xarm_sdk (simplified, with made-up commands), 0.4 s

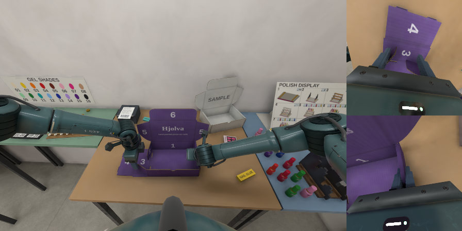R 498 -112 862, 56 0 -83, 1 -100 0, 9. L 467 166 874, 8 0 -100, 100 2 8, 71. Base. Head 0 40. Camera 114 0 1433, 77 0 -64, 0 -100 0
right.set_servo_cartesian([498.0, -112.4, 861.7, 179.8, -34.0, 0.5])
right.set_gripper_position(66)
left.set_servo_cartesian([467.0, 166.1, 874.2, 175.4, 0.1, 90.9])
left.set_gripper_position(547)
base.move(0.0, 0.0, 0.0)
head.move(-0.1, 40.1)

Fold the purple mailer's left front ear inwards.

right.set_servo_cartesian([500.2, -112.9, 833.7, 180.2, -34.2, 1.2])
right.set_gripper_position(53)
left.set_servo_cartesian([476.0, 119.4, 873.1, 175.4, 12.0, 90.4])
left.set_gripper_position(415)
base.move(-0.1, 0.1, 0.0)
